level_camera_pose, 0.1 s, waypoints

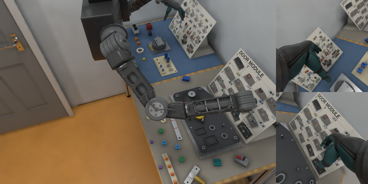R 436 938 626, 0 100 -1, 70 0 72, 63, tips 15 8 124, 24 85 125, 6 86 126, -10 40 66. L 171 843 1312, 0 100 -1, -100 0 9, 96, tips 15 12 123, 21 -106 124, 4 -106 125, -13 -107 122. Base. Camera 1097, -6 77 64, 100 8 0
R609735407500600499570500572063t500500500i500500500m500500500r500500500 L543711578500600499400500509096t500500500i500500500m500500500r500500500 B500500500

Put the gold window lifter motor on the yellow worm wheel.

R607736404500600499570500572055t500510500i500495500m500495500 L543711578500600500400500508096
